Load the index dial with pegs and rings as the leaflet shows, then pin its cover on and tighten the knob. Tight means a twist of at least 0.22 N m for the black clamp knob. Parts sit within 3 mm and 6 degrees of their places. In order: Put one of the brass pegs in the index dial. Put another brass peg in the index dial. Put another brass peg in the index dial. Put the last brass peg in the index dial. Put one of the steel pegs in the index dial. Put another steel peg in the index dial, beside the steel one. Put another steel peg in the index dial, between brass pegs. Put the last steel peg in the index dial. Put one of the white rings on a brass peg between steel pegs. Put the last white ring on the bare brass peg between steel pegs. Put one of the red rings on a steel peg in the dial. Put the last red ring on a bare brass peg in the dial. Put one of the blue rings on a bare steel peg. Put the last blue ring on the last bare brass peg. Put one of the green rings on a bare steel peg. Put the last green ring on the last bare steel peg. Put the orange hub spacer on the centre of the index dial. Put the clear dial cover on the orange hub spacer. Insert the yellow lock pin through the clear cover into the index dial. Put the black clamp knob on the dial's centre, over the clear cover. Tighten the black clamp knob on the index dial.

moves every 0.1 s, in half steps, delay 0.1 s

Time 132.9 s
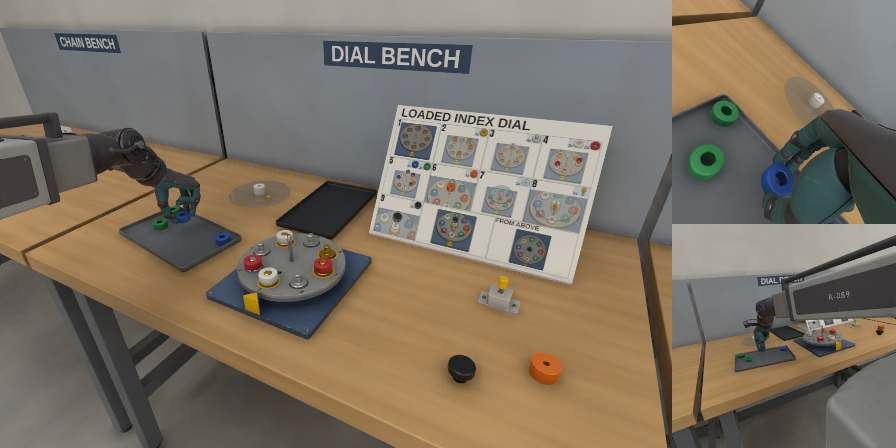C529 R408611460500600500547500588028t515526622i523570623m506570623r492529570l483530561e392558411

R502498500t500504499m500497499r500500497l500501501
Rt500503499i500499500r500501499l500500503
Rt500506499i500498500m500496499
R511494493500502500500t500508498i500497500r499500498l500500501
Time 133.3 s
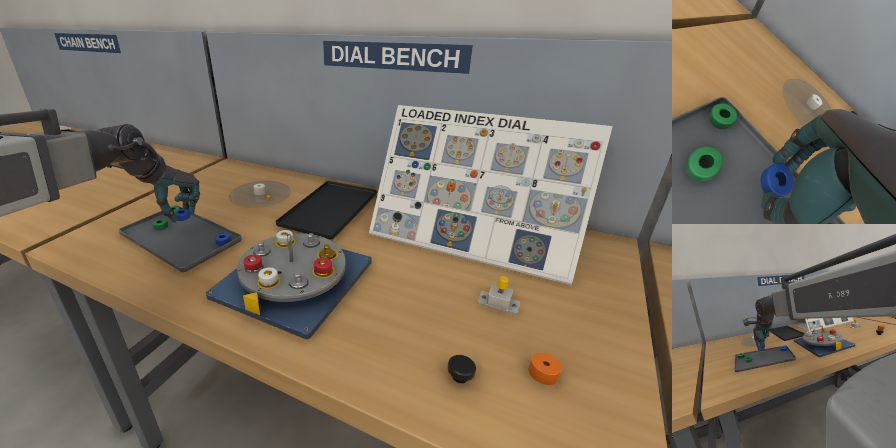C529 R408610460500600499547501588029t515526622i524570623m506569623r492529569l483531561e392556411

R524482483500504500500r499500497l501500499
R544476467500508500500t500507499
R568476452500514500500t500505499
R584478440500518500500t500504499i499498500m500497499r500500499l501500501
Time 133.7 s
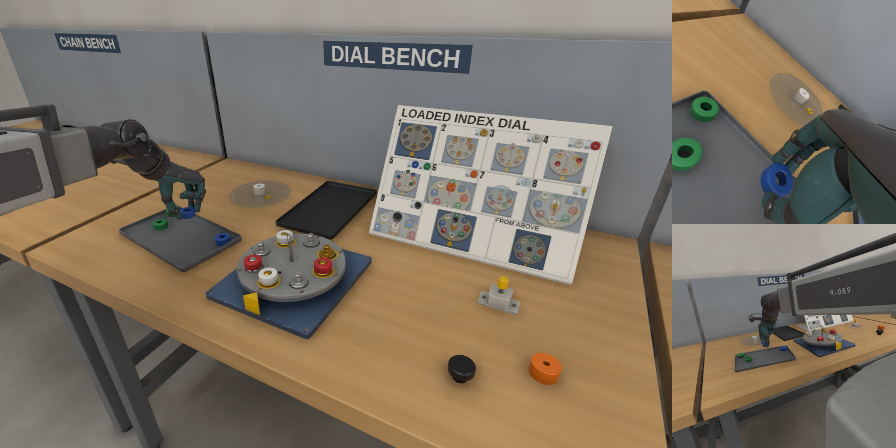C529 R415606455500600500551500586028t515526622i524570623m506570623r492529568l483531560e395554407

R589480434500518500500t500503499i499499500r500500501l501500503
R589482434500518500500m500498499r500500502l500501504
R589484434500520500500t500502500r500501503l500501505
R589486434498520498500i500500499r500501503l500501504
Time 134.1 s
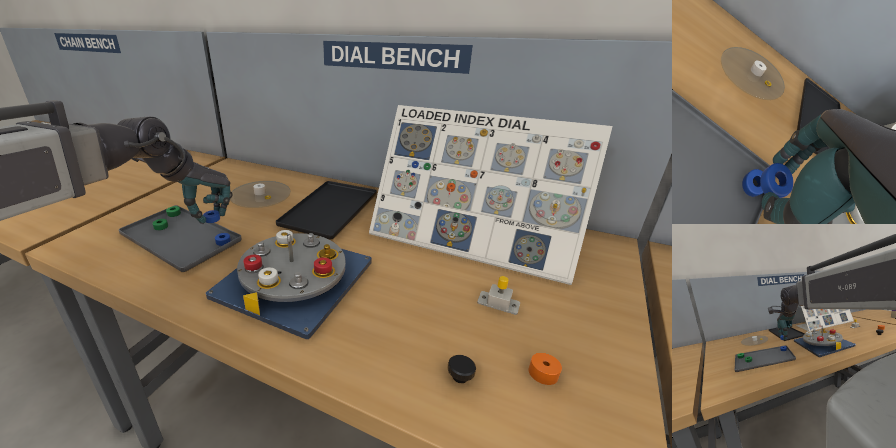C529 R432602443499600500561500579029t515526622i523570623m506570623r492529570l483531562e407550396

R591486434498520498500m500498500l500500504
R591488434498518500500t500503499r499500502
R586494436498518500500t500507498i500498500m500497499r499500500
R571504448500516498500t500508498i500497500m500496499r500499497l501500498
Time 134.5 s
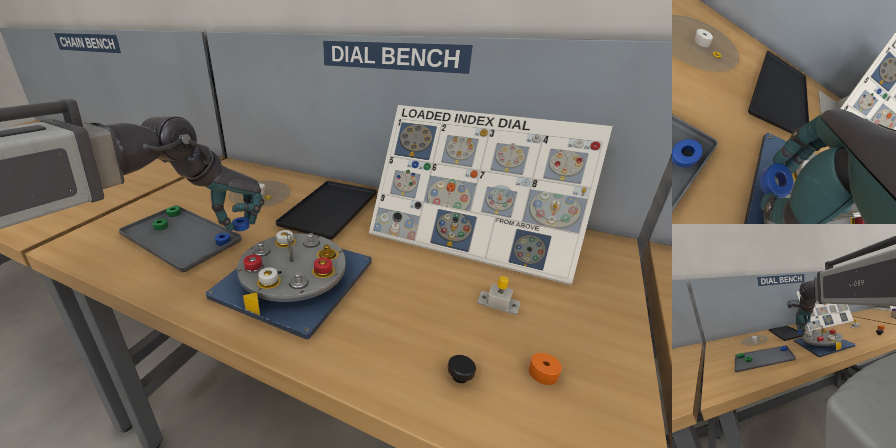C529 R451599428499600500572501570030t515525622i523570622m506570623r492530573l482531566e420548386

R546516467500510498500t500508498i500496500m500495499r500499496l502500497
R524518485r500499496l502500496
R508510497498502500500r500499496l501500497
Rt500506499i500498500r500499496l501500497
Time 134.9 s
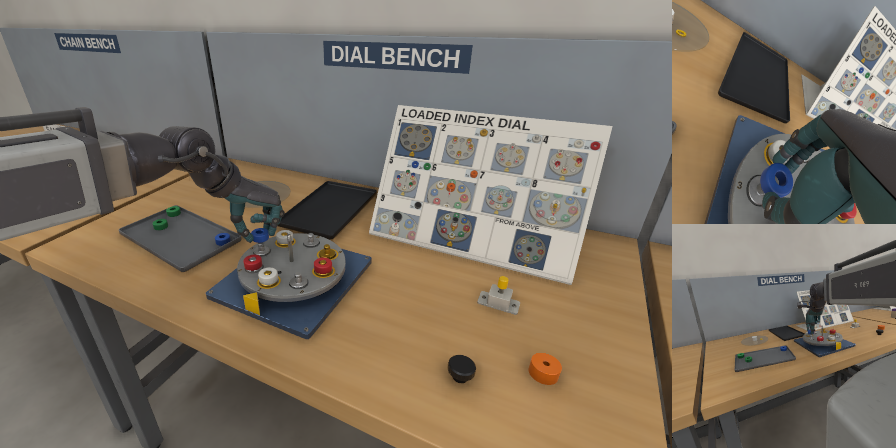C529 R462602420500600500577500564028t515526622i524570623m507570623r492529571l483531562e427549381

Rt500505499m499496499r500500497l501500499
Rt500504499i500499500m500497499l501500501
Rt500503499m500498499r500501501l500501503
R500504500t500502499i499500500r500501503l500501505
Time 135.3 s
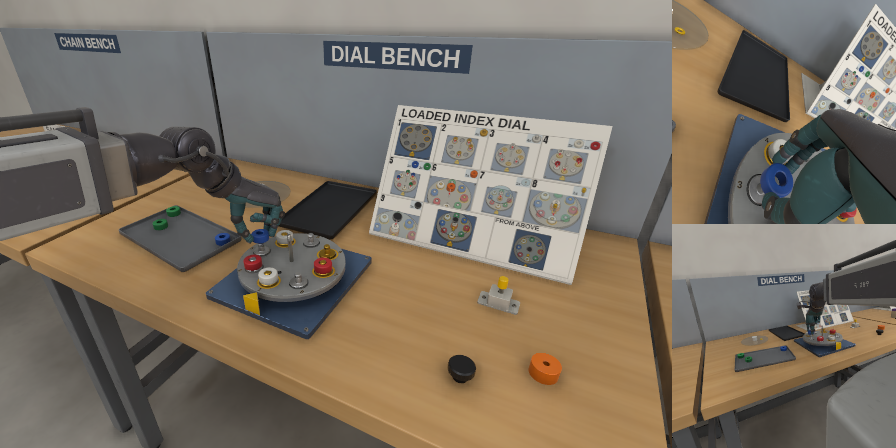C529 R461602420500600500577500563029t515526622i524570623m506570623r492529568l483531561e427550381

R500510500r499501504l500501505
R502514500l500500504
R502516500t501505499
R502518502t501506499i500498500m500497499r500500499l501500501
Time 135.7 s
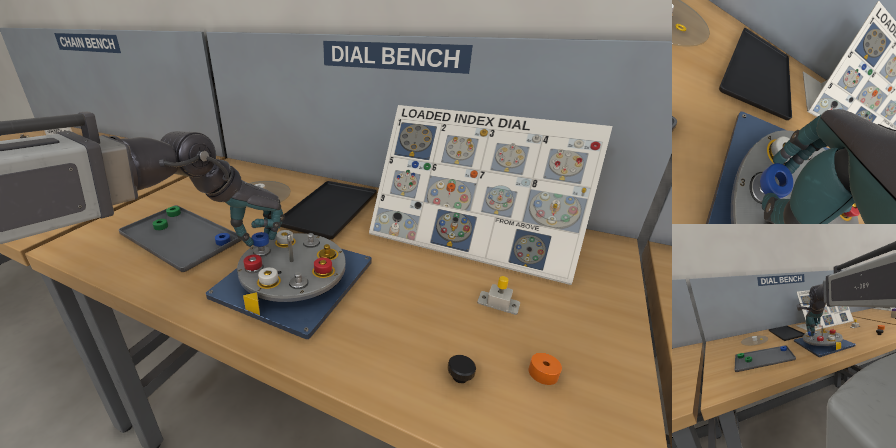C529 R461604420500600500577501563030t515525622i523570623m506570623r491530573l482531565e427551381

R500518502t501507499r500500497l501500499
R500518500t500506499m500496499r500499496l501500498
R502514500t500505499
Rt500503499m500497499r500500498
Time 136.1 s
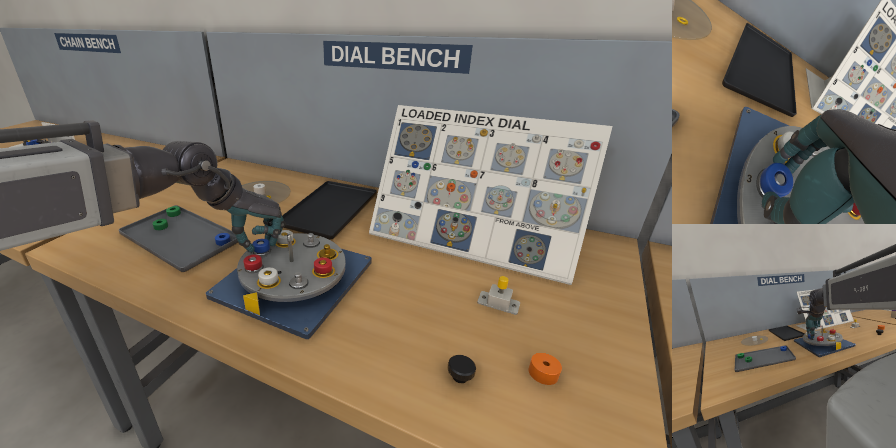C529 R461607420500600500577500563029t515526622i523570623m507570623r492530572l482531564e426554381

Ri500499499r500501500l501500502
Rt500502500m500498500r500501501l501501503
Rr500500502
Rt500501500m500499500r500499500l500500501
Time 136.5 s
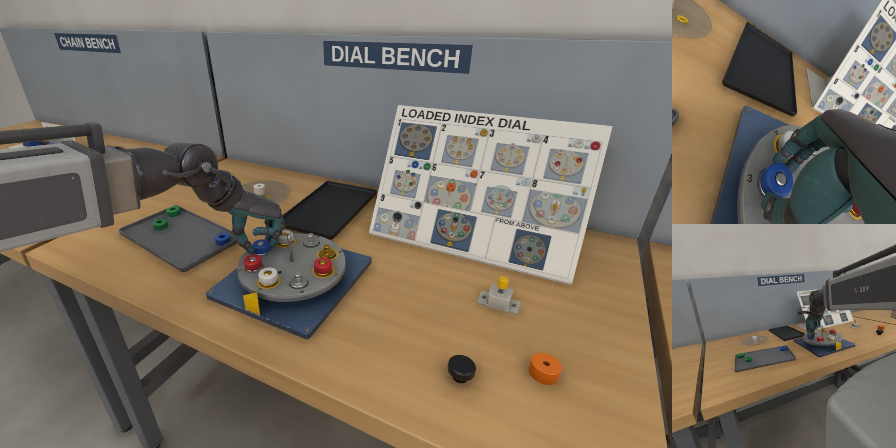C529 R461608420500600500577500563029t515525622i524570623m507570623r492530573l483531565e427555381

R500500500t500500499i500500501m500500499r500500498l500499499
R500498500i500501501r500500498
Rt500499500m500501500l500500499
Ri500501500m500501500
Rt500498500i500502499m500502500
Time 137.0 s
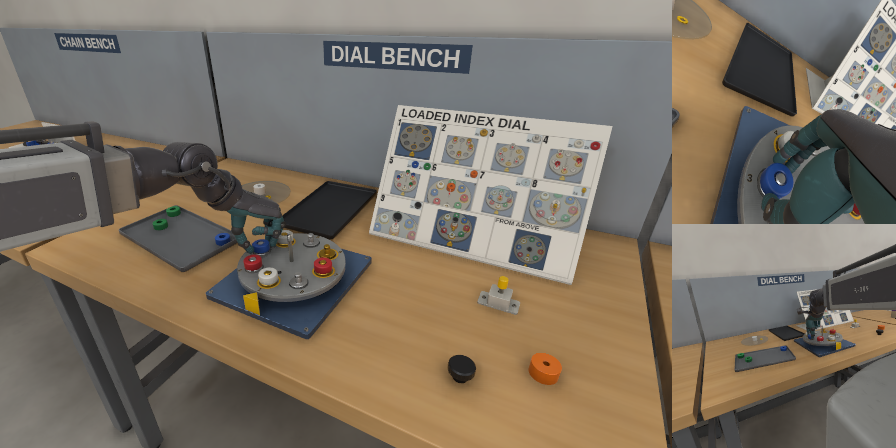C529 R461608420500600500577500563031t515524622i524571623m507570623r492530572l482530564e426554381

Rt500496500i500505500m500504500r500500501l500500501
Ri500504500m500504500r500501503l500500503
Ri500502500l500501505
R500490504r499501503l500502505
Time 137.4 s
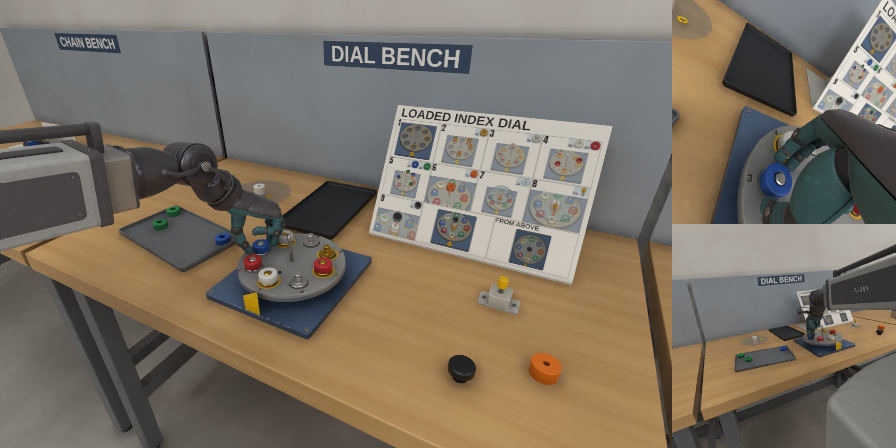C529 R461608420500600500577500563038t515521622i524575623m507574623r492530573l482531565e427554381

R495468507r499500503l500501502
R477462523500496500500t500499500i500501500m500501500l500501502
R452478551500492500500
R434496567500490500500r500500501l501501502
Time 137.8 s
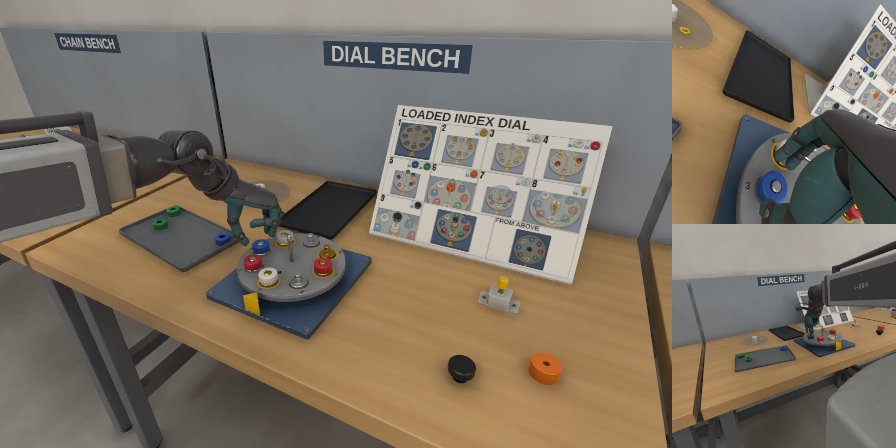C529 R460603421500600500577500564040t515520622i524575623m507575623r491531577l482532569e425550383

R427508574500490500500
R429520572500490500500
R431528570500490502500l500500501
R443532558502492502500
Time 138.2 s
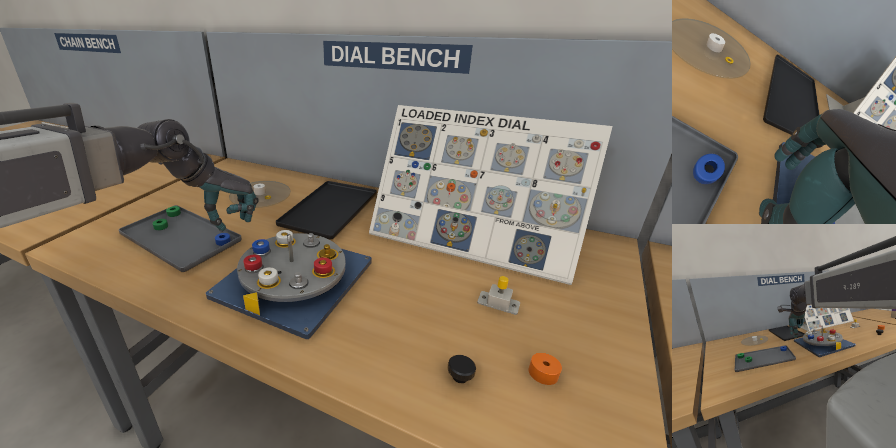C529 R444604437501600499572500570041t515519622i524576623m507576623r491531579l482533570e414551394

R463536536502494500500
R484530516
R495514507
hold
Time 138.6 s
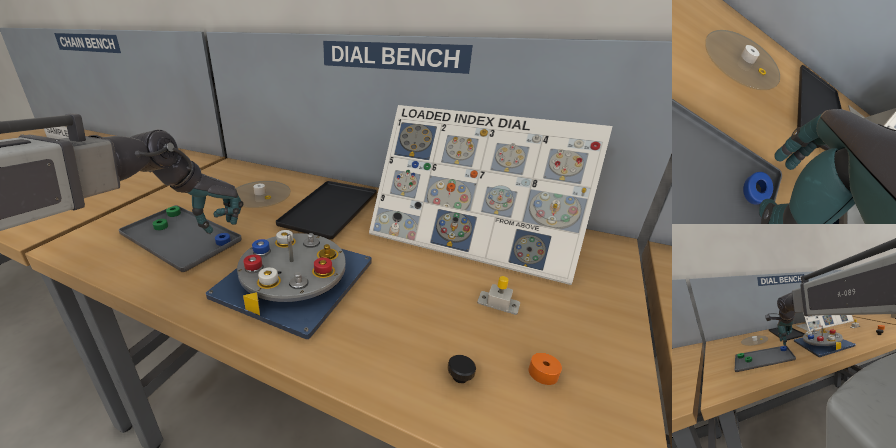C529 R435610446501600500569500573041t515519622i524576623m507576623r491531579l482532570e408557401

hold
hold
R500510498
R500518496
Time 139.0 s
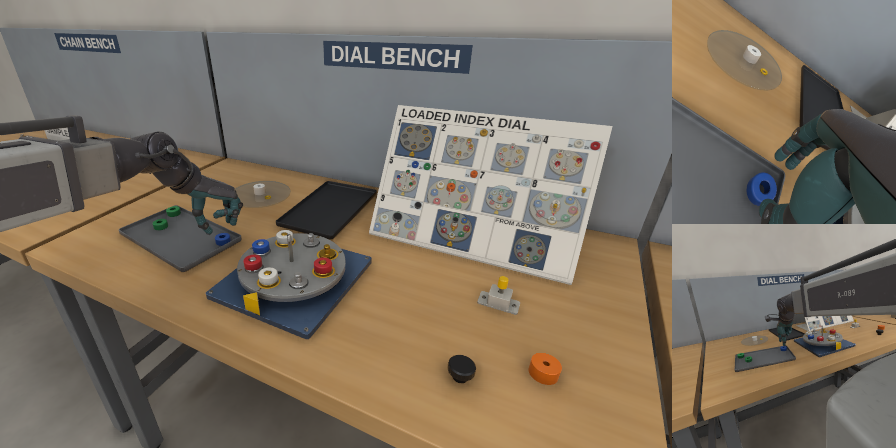C529 R434611446500600500569500573041t515519622i524576623m507576623r491531579l482532570e407557402

R500522498
R500520500
R502518500
R502514498
